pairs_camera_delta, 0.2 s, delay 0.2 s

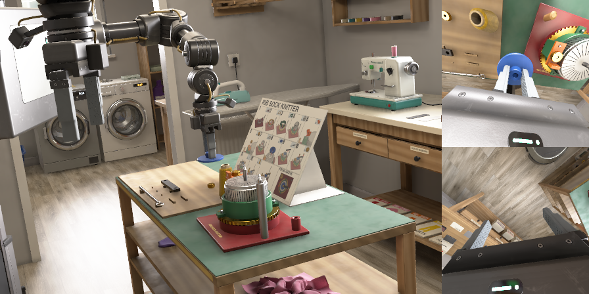R -199 -33 834, 10 97 22, 8 -23 97, 110. L -30 17 1641, 10 97 22, 32 18 -93, 25. Base. Camera 557, -10 -97 -22

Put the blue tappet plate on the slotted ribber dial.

R: position x=+0 y=+0 z=+0 rotation rx=+0.1 ry=+0.0 rz=+0.0 | L: position x=+54 y=-14 z=-97 rotation rx=-0.4 ry=+0.7 rz=-0.1 grip=-25 | base forward=+0 left=+0 turn_left=+0.0
